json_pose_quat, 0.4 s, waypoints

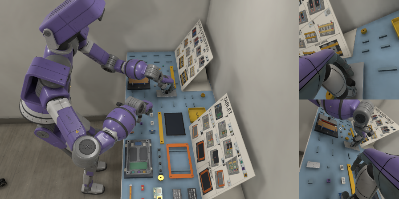R 417 -110 122, -1 1 -100, 49 87 0, 36, tips 15 11 112, 15 82 114, 6 43 74, -10 40 66. L 562 155 31, 0 0 -100, -86 -51 0, 26, tips 15 -27 124, 24 -67 126, 6 -68 125, -10 -40 66. Base. Camera 429 -907 1112, 2 68 -74, 100 -2 0
{"right": {"position": [0.417, -0.110, 0.122], "rotation": [0.003, -0.255, -0.967, -0.002], "gripper": 0.036, "thumb": [0.015, 0.011, 0.112], "index": [0.015, 0.082, 0.114], "middle": [0.006, 0.043, 0.074], "ring": [-0.010, 0.040, 0.066]}, "left": {"position": [0.562, 0.155, 0.031], "rotation": [0.001, 0.869, -0.495, -0.002], "gripper": 0.026, "thumb": [0.015, -0.027, 0.124], "index": [0.024, -0.067, 0.126], "middle": [0.006, -0.068, 0.125], "ring": [-0.010, -0.040, 0.066]}, "base": [0.000, 0.000, 0.000]}

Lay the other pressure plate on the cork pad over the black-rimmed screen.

{"right": {"index": [0.015, 0.082, 0.113], "ring": [-0.010, 0.040, 0.065]}, "left": {"position": [0.562, 0.155, 0.030], "gripper": 0.010, "thumb": [0.015, -0.033, 0.124], "index": [0.024, -0.056, 0.125], "middle": [0.006, -0.059, 0.125]}}
